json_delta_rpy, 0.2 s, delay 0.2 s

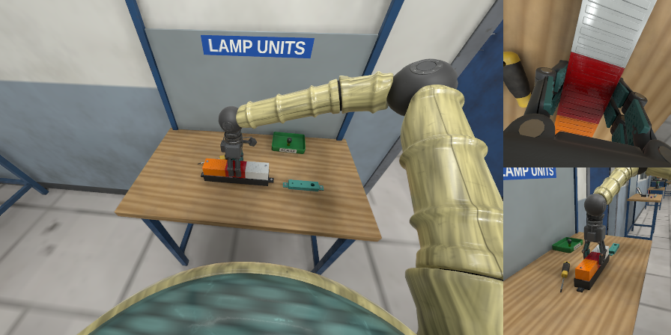R 665 129 72, 0 0 -100, -100 0 0, 58. Camera 129 8 656, 68 7 -73, 10 -99 0

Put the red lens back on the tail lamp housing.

{"arm": {"position": {"x": 0.2, "y": 0.4, "z": -1.6}, "grip": 0.49}}
